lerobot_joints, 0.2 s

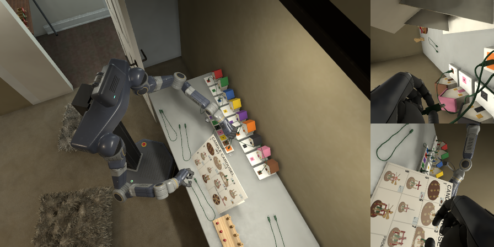R joints 71 35 -59 109 75 -77 -102, 498 -217 260, 76 7 -65, -9 100 -1, 11, tips 17 28 107, 17 66 108, 7 44 74, -10 40 66, -21 39 59. L joints 40 60 -83 69 59 -20 -68, 710 162 187, 81 20 -55, -24 97 -1, 1, tips 18 -34 106, 19 -56 108, 7 -45 66, -10 -42 58, -21 -40 53. Torso joints 617. Base. Camera 568 -522 1607, -13 43 -89, 97 23 -3
{"right_j1.pos": 71.2, "right_j2.pos": 34.9, "right_j3.pos": -58.9, "right_j4.pos": 108.8, "right_j5.pos": 74.8, "right_j6.pos": -77.5, "right_j7.pos": -101.6, "right_grip.pos": 12, "right_thumb_x.pos": 17.3, "right_thumb_y.pos": 28.4, "right_thumb_z.pos": 106.7, "right_index_x.pos": 17.4, "right_index_y.pos": 66.0, "right_index_z.pos": 108.1, "right_middle_x.pos": 6.7, "right_middle_y.pos": 43.6, "right_middle_z.pos": 73.9, "right_ring_x.pos": -9.6, "right_ring_y.pos": 40.3, "right_ring_z.pos": 66.0, "right_little_x.pos": -21.4, "right_little_y.pos": 39.3, "right_little_z.pos": 59.5, "left_j1.pos": 40.2, "left_j2.pos": 59.8, "left_j3.pos": -83.4, "left_j4.pos": 69.0, "left_j5.pos": 59.2, "left_j6.pos": -20.4, "left_j7.pos": -67.8, "left_grip.pos": 1, "left_thumb_x.pos": 17.6, "left_thumb_y.pos": -34.1, "left_thumb_z.pos": 106.4, "left_index_x.pos": 19.0, "left_index_y.pos": -56.5, "left_index_z.pos": 107.8, "left_middle_x.pos": 6.7, "left_middle_y.pos": -44.6, "left_middle_z.pos": 65.8, "left_ring_x.pos": -9.7, "left_ring_y.pos": -41.9, "left_ring_z.pos": 58.0, "left_little_x.pos": -21.4, "left_little_y.pos": -40.5, "left_little_z.pos": 52.7, "t1.pos": 616.8, "forward.pos": 0.0, "left.pos": 0.0, "turn_left.pos": 0.0}

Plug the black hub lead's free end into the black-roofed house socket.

{"right_j1.pos": 71.6, "right_j2.pos": 34.7, "right_j3.pos": -58.9, "right_j4.pos": 109.3, "right_j5.pos": 74.8, "right_j6.pos": -77.7, "right_j7.pos": -101.6, "right_grip.pos": 12, "right_thumb_x.pos": 17.1, "right_thumb_y.pos": 27.6, "right_thumb_z.pos": 106.7, "right_index_x.pos": 17.4, "right_index_y.pos": 66.4, "right_index_z.pos": 107.8, "right_middle_x.pos": 6.6, "right_middle_y.pos": 44.0, "right_middle_z.pos": 73.3, "right_ring_x.pos": -9.7, "right_ring_y.pos": 40.4, "right_ring_z.pos": 65.8, "right_little_x.pos": -20.9, "right_little_y.pos": 39.4, "right_little_z.pos": 59.3, "left_j1.pos": 40.6, "left_j2.pos": 59.6, "left_j3.pos": -83.3, "left_j4.pos": 69.7, "left_j5.pos": 58.5, "left_j6.pos": -20.7, "left_j7.pos": -67.4, "left_grip.pos": 0, "left_thumb_x.pos": 18.1, "left_thumb_y.pos": -38.2, "left_thumb_z.pos": 104.5, "left_index_x.pos": 19.5, "left_index_y.pos": -52.7, "left_index_z.pos": 105.9, "left_middle_x.pos": 6.7, "left_middle_y.pos": -44.4, "left_middle_z.pos": 65.0, "left_ring_x.pos": -9.8, "left_ring_y.pos": -41.8, "left_ring_z.pos": 57.9, "left_little_x.pos": -21.0, "left_little_y.pos": -40.5, "left_little_z.pos": 52.9, "t1.pos": 616.9, "forward.pos": 44.0, "left.pos": -5.5, "turn_left.pos": 0.1}
